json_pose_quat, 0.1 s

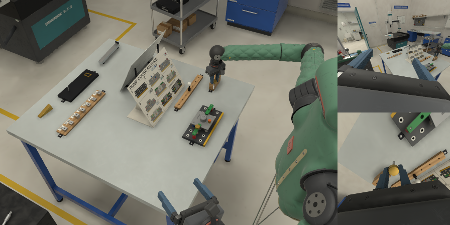R 455 -746 162, 0 0 -100, 77 64 0, 27. L 526 305 693, 65 -76 -7, -74 -61 -30, 110. Base. Camera 468 743 1491, 12 -66 -74, -99 -15 -3
{"right": {"position": [0.455, -0.746, 0.162], "rotation": [0.001, 0.422, 0.907, -0.002], "gripper": 0.027}, "left": {"position": [0.526, 0.305, 0.693], "rotation": [0.187, 0.612, -0.402, 0.655], "gripper": 0.110}, "base": [0.000, 0.000, 0.000]}

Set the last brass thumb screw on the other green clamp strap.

{"right": {"position": [0.459, -0.710, 0.161], "rotation": [0.001, 0.350, 0.937, 0.001], "gripper": 0.000}, "left": {"rotation": [0.188, 0.612, -0.402, 0.655]}}
